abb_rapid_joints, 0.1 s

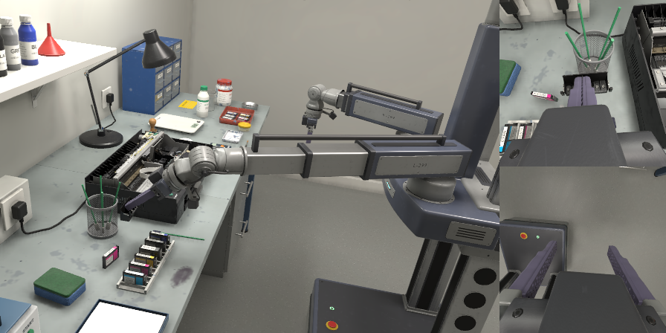R joints 26 2 8 0 -90 -26, 419 -350 835, 0 0 -100, 0 -100 0, 80. L joints 25 154 138 24 -46 -32, 858 471 917, 76 3 -65, 5 -100 0, 0. Torso joints 584. Camera 452 1423 1536, 10 -90 -43, -98 -16 11
T_ROB_R: MoveAbsJ [26.0,2.2,7.6,-0.1,-90.0,-26.0], vmax, fine, tool0;
T_ROB_R: g_MoveTo 80.0;
T_ROB_L: MoveAbsJ [25.0,154.5,138.5,23.7,-45.6,-32.1], vmax, fine, tool0;
T_ROB_L: g_MoveTo 0.3;
Set_torso [583.7];

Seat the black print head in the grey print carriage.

T_ROB_L: MoveAbsJ [24.7,151.5,135.5,24.1,-44.4,-32.5], vmax, fine, tool0;
T_ROB_L: g_MoveTo 0.0;
